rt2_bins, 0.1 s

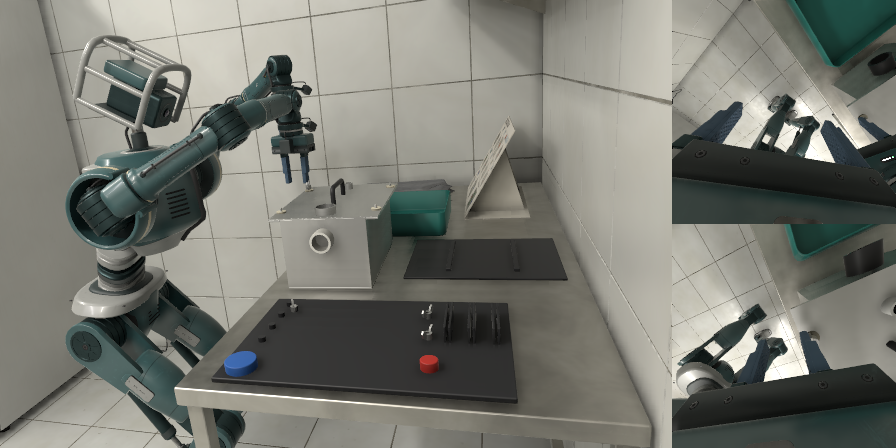R 378 161 205, 0 0 -100, 96 -28 0, 44. L 327 330 302, 0 0 -100, 49 -87 0, 110. Base. Camera 709 -1210 464, -16 95 -27, 98 14 -10

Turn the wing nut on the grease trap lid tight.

0 133 127 128 128 128 134 153 128 128 128 128 128 128 0 128 128 128
